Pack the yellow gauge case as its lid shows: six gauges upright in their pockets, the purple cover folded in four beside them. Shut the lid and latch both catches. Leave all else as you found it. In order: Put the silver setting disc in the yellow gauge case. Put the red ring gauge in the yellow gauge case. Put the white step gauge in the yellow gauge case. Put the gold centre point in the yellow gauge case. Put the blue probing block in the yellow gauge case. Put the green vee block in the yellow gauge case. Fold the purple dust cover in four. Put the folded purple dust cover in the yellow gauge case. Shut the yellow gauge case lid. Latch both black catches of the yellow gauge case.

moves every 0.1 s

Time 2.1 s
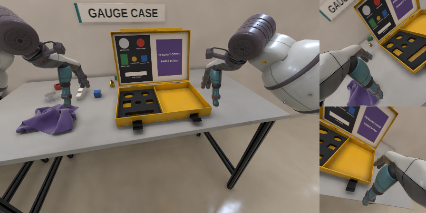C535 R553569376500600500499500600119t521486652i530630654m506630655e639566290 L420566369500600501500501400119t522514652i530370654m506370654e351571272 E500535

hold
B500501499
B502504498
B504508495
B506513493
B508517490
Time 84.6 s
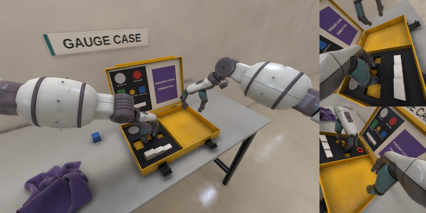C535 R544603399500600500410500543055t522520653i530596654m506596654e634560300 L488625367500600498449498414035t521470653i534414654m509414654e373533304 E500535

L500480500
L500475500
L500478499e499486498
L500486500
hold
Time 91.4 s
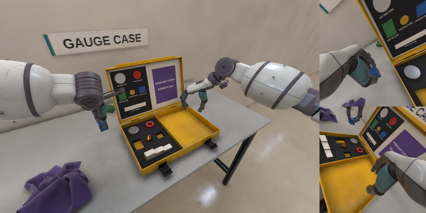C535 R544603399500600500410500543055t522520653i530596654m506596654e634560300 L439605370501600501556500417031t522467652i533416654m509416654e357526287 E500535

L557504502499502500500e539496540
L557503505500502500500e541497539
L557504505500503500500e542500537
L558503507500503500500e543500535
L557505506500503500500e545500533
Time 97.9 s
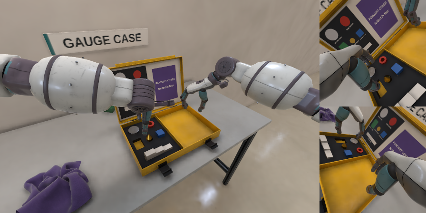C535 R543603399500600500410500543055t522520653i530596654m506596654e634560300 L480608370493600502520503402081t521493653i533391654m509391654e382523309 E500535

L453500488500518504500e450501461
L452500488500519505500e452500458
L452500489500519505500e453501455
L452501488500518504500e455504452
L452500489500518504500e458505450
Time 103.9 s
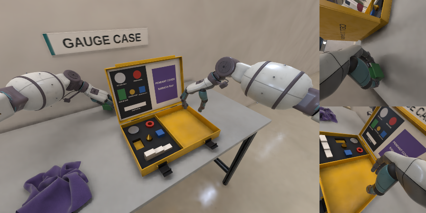C535 R544603399500600500410500543055t522520653i530596654m506596654e634560300 L416623435509585552402500517054t522480653i534406655m509406654e376555306 E500535

L493454495e489474494
L481460489t501480496i499512498m500511498e483478488
L467475481t498514503i501492502m500492502e475487479
L458489476e472494476
L468498482t499515503i501492501
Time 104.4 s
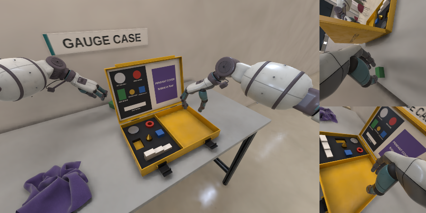C535 R543603399500600500410500543055t522520653i530596654m506596654e634560300 L405606428508585552401499517040t521471653i533410655m509410654e366546298 E500535

hold
L501501500499500500500
hold
hold
hold
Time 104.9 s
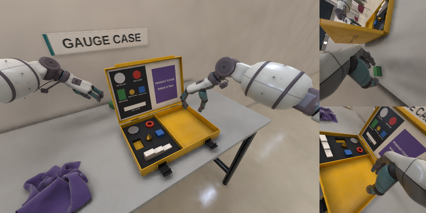C535 R543603399500600500410500543055t522520653i530596654m506596654e633560300 L402606426508586551401500517048t521476653i534408654m509407654e364546297 E500535

L502501502498496500500
L506502505496492500500t500504500i500496500m500497500
L511503509494487500500t500507500i500493500m500493500
L512504510493485500500
L513504511492483500500i500496500
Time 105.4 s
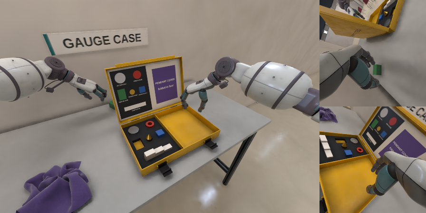C535 R543603399500600500410500543055t522520653i530596654m506596654e634560300 L405608429501589545400501501059t521482653i534402654m509402654e366545299 E500535

L512504511492483500500e511488510
L511504511492483500500e512488510
L511504510492483500500
L512504511492483500500
L512504511492483501500
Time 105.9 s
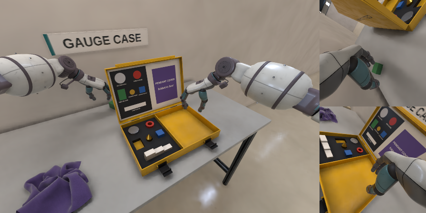C535 R544603399500600500410500543055t522520653i530596654m506596654e634560300 L410610434490595530404499471062t521483653i534401654m509401654e373540305 E500535

L512504511492483501500
L512504511492483500500
L511505511492483500500e521491513
L511504512493484500500e523491515
L511504512493484501500
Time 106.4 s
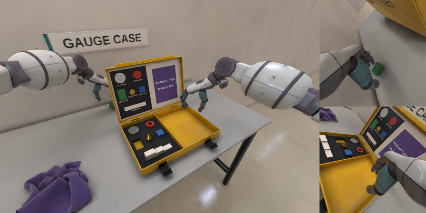C535 R543603399500600500410500543055t522520653i530596654m506596654e634560300 L416612439484598512417493445062t521483653i534401654m509401654e384536312 E500535

L511504512492483501500
L511505511492483501500
L510505511492484500500
L508505509494487500500
L506503507496490500500
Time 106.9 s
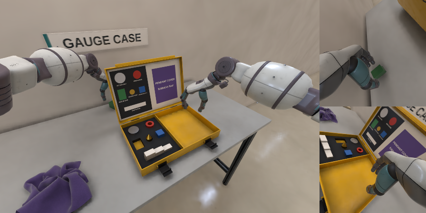C535 R543603399500600500410500543055t522520653i530596654m506596654e634560300 L421614444483598494435485426062t521483653i534401654m509401654e398536320 E500535

L504501504498494501500
hold
hold
hold
L499500500
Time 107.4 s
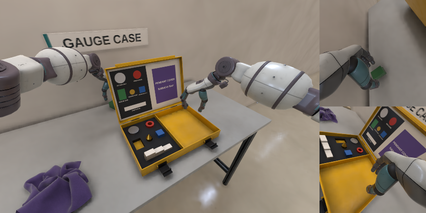C535 R543603399500600500410500543055t522520653i530596654m506596654e634560300 L422615444483598492439483423062t521483653i534401654m509401654e401536321 E500535

L499506501500499500500
L500515503500498500500
L500523503500497500500e507511504
L500525502e506510503
L500524501
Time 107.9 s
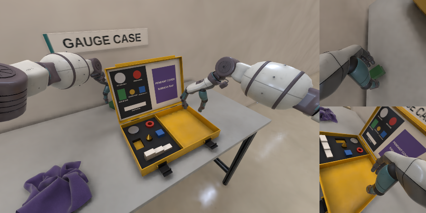C535 R543603399500600500410500543055t522520653i530596654m506596654e634560300 L422622445483598491441483421062t521483653i534401654m509401654e403540322 E500535

L500523500
L500517500
L500509499
hold
L500499500
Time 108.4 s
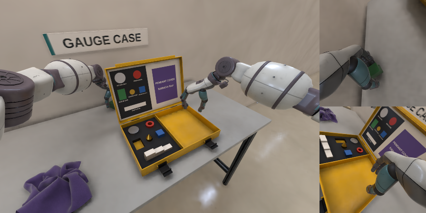C535 R543603399500600500410500543055t522520653i530596654m506596654e634560300 L422629445483598491441483421062t521483653i534401654m509401654e404544322 E500535

hold
hold
hold
hold
L500501500t500495500i500503500m500503500
Lt500492500i500507500m500507500
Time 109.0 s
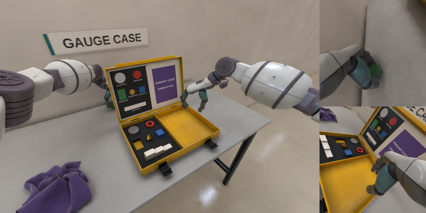C535 R543603399500600500410500543055t522520653i530596654m506596654e634560300 L422629445483598491441483421058t521481653i534402654m509402654e404545323 E500535

L500502500t500489500i500510500m500510500
L500502500t500489500i500511500m500511500
Lt500490500i500511500m500511500
Lt500490500i500511500m500511500
Lt500490500i500511500m500511500
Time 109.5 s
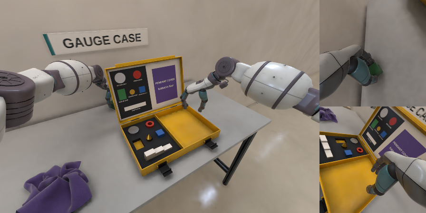C535 R543603399500600500410500543055t522520653i530596654m506596654e634560300 L422630445483598491441483421028t521467654i534418655m509418655e404545323 E500535

Lt500498499i499500500m500501499
Lt501496498i499500499m500500498
Lt501493498i499502499m500503499
Lt501491498i500506499m500505499
Lm500505500
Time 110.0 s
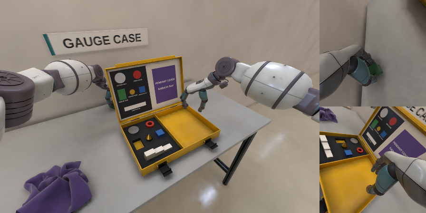C535 R543603399500600500410500543055t522520653i530596654m506596654e634560300 L422629446483598492441483421024t522465653i533420655m509420654e404545323 E500535

Lt500492499m500505499
Lt500491499
Lt501490498m500505498
L500500500
L500490499t501488497i499505499m500506498
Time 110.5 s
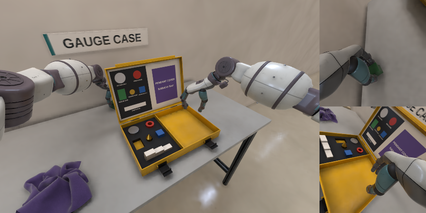C535 R543603399500600500410500543055t522520653i530596654m506596654e634560300 L422629445483598491441483421023t522464653i534421655m509420654e404545323 E500535

L498479498500501500500
L491472490502503498500t501487497i499507498m499507498
L481473479504506496500e454477477
L469482466506510494500t501485496m499508497e436483464
L463488458508513491500e428494454
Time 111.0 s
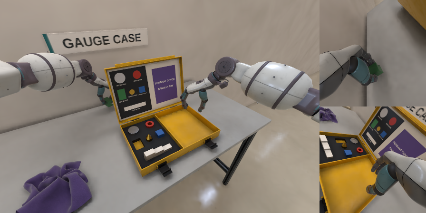C535 R543603399500600500410500543055t522520653i530596654m506596654e633560300 L414619436488599499433491427023t521464653i534421654m509421655e387536314 E500535

L465494453509514489500t502483495i499508498m500508497e428507449
L471495452508515489500e437514447
L483497451507515488500t502481495i499509498m500509497e448518451
L493498451506515488500e457520454
L504501451506515487500t502480494m499510496e465520459
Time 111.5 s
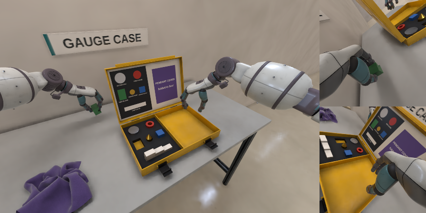C535 R544603399500600500410500543055t522520653i530596654m506596654e634560300 L405617413507599514417514446022t521464653i534422655m509421655e357542289 E500535

L511502451505515487500t503478494i498510497e471520462
L515502452504515486500e477520467
L517503452504515486500e480525467
L517503452505515486500e483527469
L516504452505515487500
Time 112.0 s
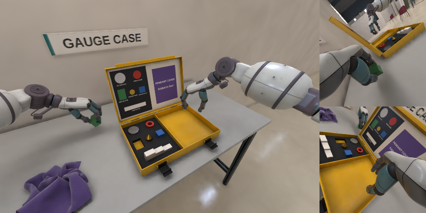C535 R544603399500600500410500543055t522520653i530596654m506596654e634560300 L414619389533593518412537471022t521464653i533422655m509421655e345553271 E500535

L516503452504515486500
L517503453504515486500
L516504455504515487500
L515506460504513488500e495521482
L509513473502509492500e499524488
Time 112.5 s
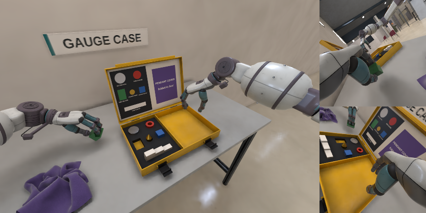C535 R544603399500600500410500543055t522520653i530596654m506596654e634560300 L423620367554583515417556495022t521464653i533422655m509421654e340561259 E500535

L505519486501505496500e502523495
L502514496
hold
hold
hold
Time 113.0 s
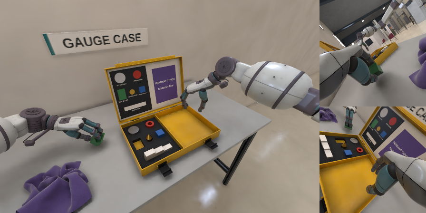C535 R544603399500600500410500543055t522520653i530596654m506596654e634560300 L424625365556582514418557497022t521464653i533422655m509421654e340567258 E500535

hold
L499502501499500498500
L498504501499501497500e503510501
L498506501499501497500e504513501
L499505500500501497500e503512500
